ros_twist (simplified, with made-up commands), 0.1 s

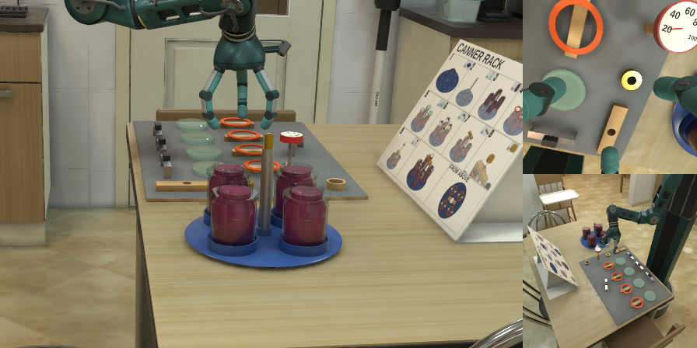R 364 -158 130, 5 -4 -100, -40 -92 1, 86, tips 0 -52 152, 45 26 152, -44 26 152. Base. Camera -175 -1592 509, 36 88 -30, 93 -36 5

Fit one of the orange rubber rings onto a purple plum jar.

twist: {linear: {x: 0.146, y: 0.111, z: -0.108}, angular: {x: 0.07, y: 0.11, z: 0.49}}
gripper: {position: 0.087}
thumb: {thumb_x: 0.000, thumb_y: 0.000, thumb_z: 0.000}
index: {index_x: 0.000, index_y: 0.000, index_z: 0.000}
middle: {middle_x: 0.000, middle_y: 0.000, middle_z: 0.000}
cmd_vel: {linear: {x: 0.000, y: 0.000}, angular: {z: 0.00}}
